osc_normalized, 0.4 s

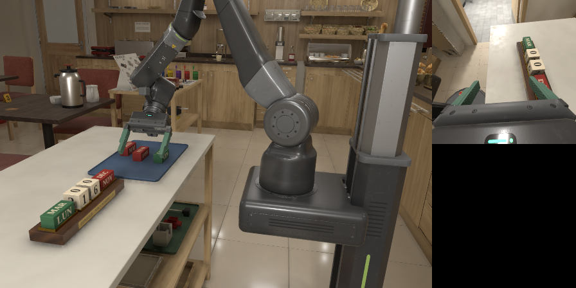R 464 17 141, 0 77 -64, 100 1 0, 110. Base. Camera 86 878 464, 18 -93 -31, -98 -20 2

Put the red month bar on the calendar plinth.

[-0.007, 0.000, 0.000, 0.000, 0.000, 0.000, -1.00, 0.000, 0.000, 0.000]
